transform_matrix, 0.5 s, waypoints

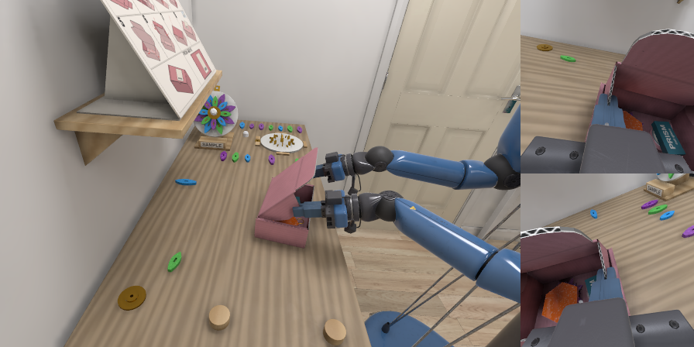R 580 -148 118, 89 8 -44, 6 -100 -5, 2. L 555 41 117, 95 17 -28, 20 -98 5, 2. Base. Camera 472 617 576, 27 -80 -53, -93 -36 7
right matrix: 0.446 0.062 0.893 0.580 -0.021 -0.997 0.079 -0.148 0.895 -0.054 -0.443 0.118; gripper: 0.002
left matrix: 0.260 0.197 0.945 0.555 0.105 -0.979 0.175 0.041 0.960 0.054 -0.276 0.117; gripper: 0.002
base: 0.000 0.000 0.000

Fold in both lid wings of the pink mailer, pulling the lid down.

right matrix: 0.429 0.062 0.901 0.579 -0.026 -0.996 0.081 -0.148 0.903 -0.058 -0.426 0.116; gripper: 0.024
left matrix: 0.241 0.198 0.950 0.554 0.105 -0.979 0.177 0.040 0.965 0.057 -0.257 0.115; gripper: 0.000
